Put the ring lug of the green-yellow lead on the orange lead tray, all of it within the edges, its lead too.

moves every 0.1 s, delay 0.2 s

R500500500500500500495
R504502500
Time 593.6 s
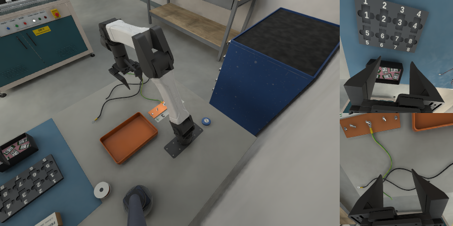C555 R458633387501600498427499432075 L350635285501600499427501431075

R510505499500500500488
R521510497
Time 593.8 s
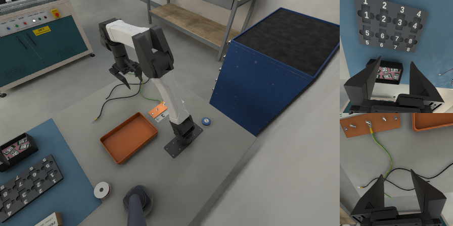C555 R458633387501600498427499432070 L350635285501600499427501431075

R532514497501500501485
R541518496
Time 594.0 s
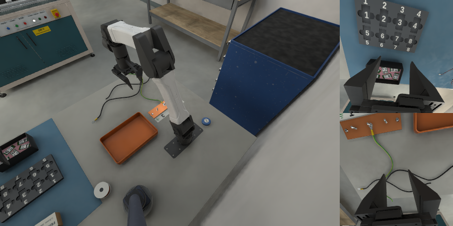C555 R460634387502600498427500432058 L350635285501600499427501431075

R546520495502500501488
R546521494
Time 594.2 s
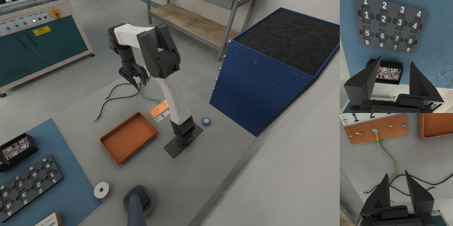C555 R467638386501600498427500432043 L350635285501600499427501431075

R544521494501499501495
R537518495
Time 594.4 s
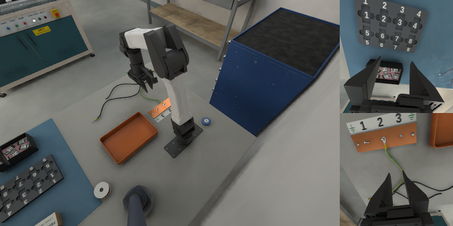C555 R477642385501600499427500432031 L350635285501600499427501431075

R527513497
R514507499
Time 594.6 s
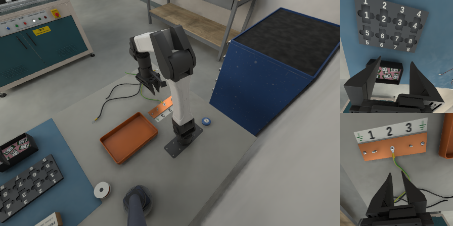C555 R485646384501600499427500431026 L350635285501600499427501431075

R506503499
hold
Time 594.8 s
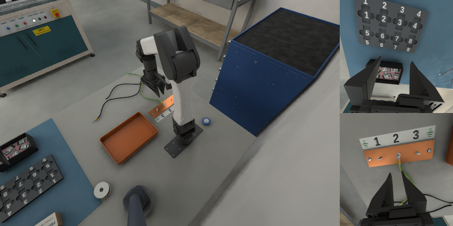C555 R490648384501600499428500431026 L350635285501600499427501431075

hold
R500500500501500501497
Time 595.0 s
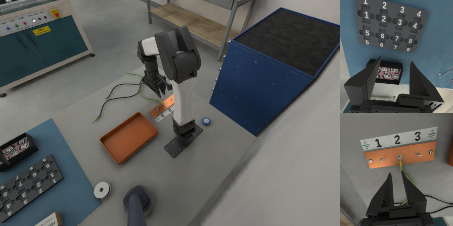C555 R491649383501600499428500431026 L350635285501600499427501431075

R500502498501501501500
R500506495501503500496
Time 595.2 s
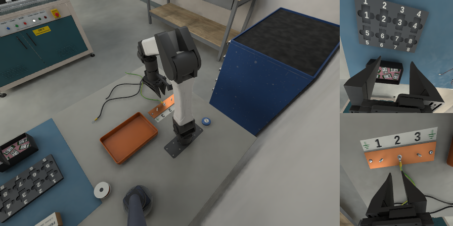C555 R491649383501600499428500431026 L350635285501600499427501431075

R500511491501504500500
R498515489500504501500
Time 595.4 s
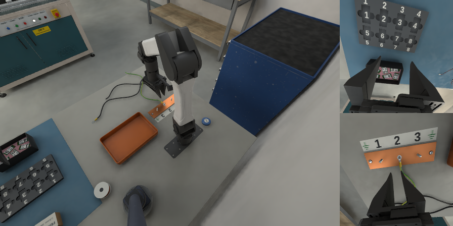C555 R491649383500600499427500431019 L350635285501600499427501431075

R498516492500503501500
R499515497
